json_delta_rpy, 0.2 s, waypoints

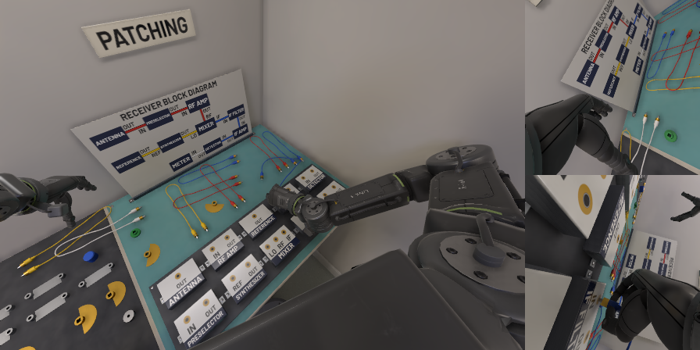R 446 -213 901, 75 -35 -57, 42 91 0, 1, tips 14 29 90, 15 47 91, 6 38 53, -9 36 47, -18 35 43. L 501 292 1052, 4 17 -99, -97 26 0, 81, tips 13 10 103, 18 -89 104, 3 -90 105, -11 -90 102, -24 -88 86. Base. Head -22 51. Camera 124 -27 1454, 58 -23 -78, -37 -93 0

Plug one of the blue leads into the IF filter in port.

{"right": {"position": {"x": -3.8, "y": -0.5, "z": -2.8}, "rotation": {"roll": -0.1, "pitch": 0.2, "yaw": 0.0}, "grip": 0.00, "thumb": {"thumb_x": 2.4, "thumb_y": 11.1, "thumb_z": -4.5}, "index": {"index_x": 3.4, "index_y": -13.1, "index_z": -9.1}, "middle": {"middle_x": 0.0, "middle_y": 0.0, "middle_z": -0.1}, "ring": {"ring_x": -0.4, "ring_y": -0.5, "ring_z": 0.5}, "little": {"little_x": 0.3, "little_y": 0.0, "little_z": 0.0}}, "left": {"position": {"x": 0.0, "y": -0.4, "z": 0.2}}, "base": {"forward": -0.2, "left": 0.0, "turn_left": 0.0}}
